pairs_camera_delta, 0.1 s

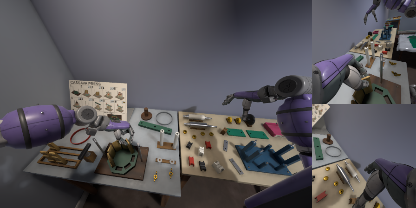R 394 32 526, 0 76 65, -29 -62 73, 96, tips 15 -12 123, 21 106 124, 4 106 125, -13 107 122. L -136 183 505, 22 90 38, -79 40 -47, 5, tips 15 -36 125, 24 -56 125, 7 -56 125, -10 -40 65. Base. Camera 605, 0 -76 -65

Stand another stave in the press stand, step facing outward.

R: position x=+0 y=+0 z=+0 | L: position x=+0 y=+4 z=+3 rotation rx=-0.1 ry=-0.1 rz=+0.1 grip=-3 thumb thumb_x=+0 thumb_y=-1 thumb_z=+0 index index_x=+0 index_y=+2 index_z=+0 middle middle_x=+0 middle_y=+1 middle_z=+0 ring ring_x=+0 ring_y=-1 ring_z=+0 | base forward=+0 left=+0 turn_left=+0.0
